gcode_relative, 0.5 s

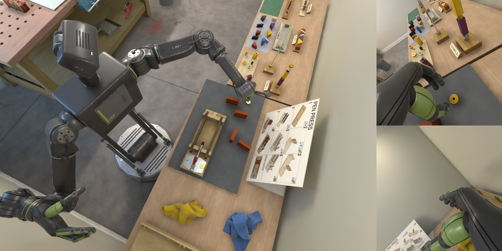R 375 -318 423, 47 88 -9, 88 -47 5, 96, tips 15 -12 123, 21 106 124, 4 106 125, -13 107 122, -28 104 102. L 517 542 83, 13 5 -99, 27 -96 -1, 34, tips 15 -22 124, 24 -72 125, 6 -71 125, -10 -41 66, -21 -39 60. Base. Camera 621 -127 1030, -26 30 -92, 79 61 -2

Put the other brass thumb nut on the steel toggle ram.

T2 G91 G1 X5.1 Y1.0 Z-31.9 A0.0 B0.0 C-0.5 S34.0
